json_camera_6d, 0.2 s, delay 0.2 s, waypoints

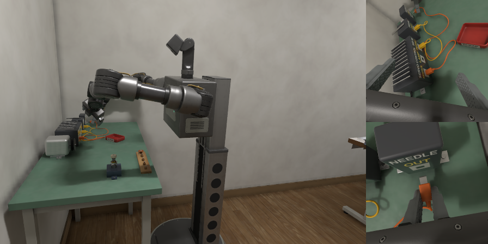R -674 -2 1784, -46 88 10, -28 -25 93, 17. L -508 -33 1332, -42 39 82, 69 72 1, 110. Base. Camera 1362, 5 -97 -25
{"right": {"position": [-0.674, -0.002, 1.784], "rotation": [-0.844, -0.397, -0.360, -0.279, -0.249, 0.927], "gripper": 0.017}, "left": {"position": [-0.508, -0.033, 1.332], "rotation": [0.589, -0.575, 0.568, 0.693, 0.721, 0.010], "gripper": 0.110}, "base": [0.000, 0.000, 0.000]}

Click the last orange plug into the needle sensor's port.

{"right": {"position": [-0.694, -0.002, 1.776], "rotation": [-0.844, -0.396, -0.361, -0.279, -0.250, 0.927], "gripper": 0.000}, "left": {"position": [-0.509, -0.032, 1.332], "rotation": [0.587, -0.578, 0.567, 0.697, 0.717, 0.008], "gripper": 0.110}, "base": [0.000, 0.000, 0.001]}
